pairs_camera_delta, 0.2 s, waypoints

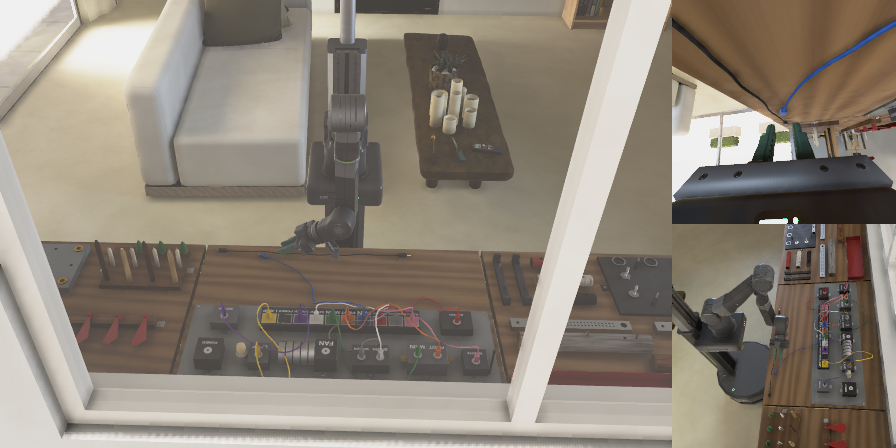R -164 75 2087, -80 34 49, -21 61 -76, 24. Base. Camera 1422, 0 -78 -63

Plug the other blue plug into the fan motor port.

position x=-3 y=+1 z=+1 rotation rx=+0.0 ry=+0.4 rz=+0.3 | base forward=+0 left=+0 turn_left=+0.0
